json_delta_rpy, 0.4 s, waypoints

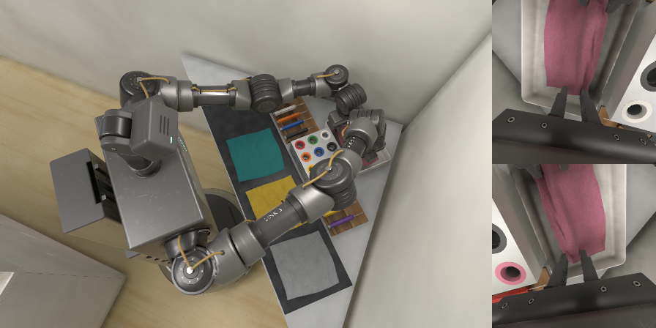R 685 -83 867, 12 0 -99, 99 -1 12, 24. L 686 51 866, 12 -1 -99, -99 1 -12, 24. Base. Camera 199 -353 1969, 9 35 -93, 92 -38 -6

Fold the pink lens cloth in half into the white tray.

{"right": {"position": {"x": -6.0, "y": -0.6, "z": -0.5}, "rotation": {"roll": 0.1, "pitch": 0.7, "yaw": 0.0}}, "left": {"position": {"x": -5.3, "y": -1.1, "z": -0.5}, "rotation": {"roll": 0.4, "pitch": 0.8, "yaw": 0.0}}, "base": {"forward": 1.4, "left": 0.0, "turn_left": 0.0}}
